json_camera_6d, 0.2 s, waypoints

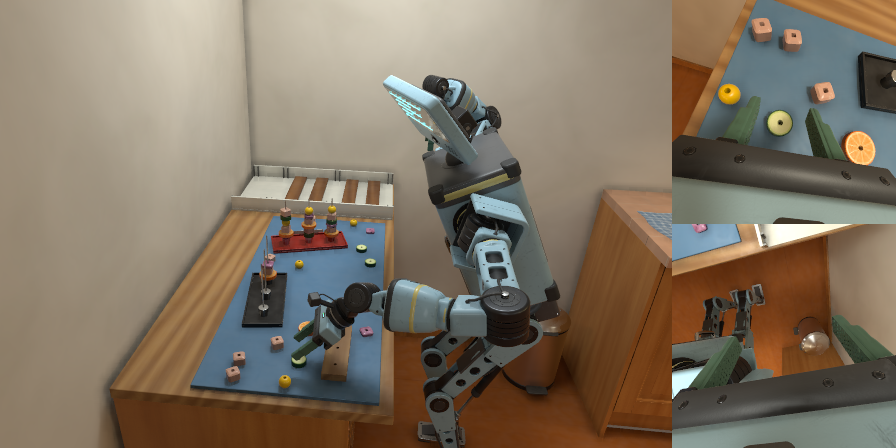R 347 -303 1895, -3 89 45, 9 -44 89, 110. L -90 293 1227, -73 60 32, 2 -45 89, 56. Base. Camera 1761, 2 -89 -45
{"right": {"position": [0.347, -0.303, 1.895], "rotation": [-0.995, -0.064, 0.070, 0.091, -0.443, 0.892], "gripper": 0.110}, "left": {"position": [-0.090, 0.293, 1.227], "rotation": [-0.681, -0.657, -0.322, 0.015, -0.452, 0.892], "gripper": 0.056}, "base": [0.000, 0.000, 0.000]}

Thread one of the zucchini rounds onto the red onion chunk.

{"right": {"position": [0.347, -0.303, 1.895], "rotation": [-0.995, -0.067, 0.078, 0.100, -0.441, 0.892], "gripper": 0.110}, "left": {"position": [-0.090, 0.309, 1.235], "rotation": [-0.682, -0.657, -0.321, 0.015, -0.452, 0.892], "gripper": 0.056}, "base": [0.000, 0.000, 0.000]}
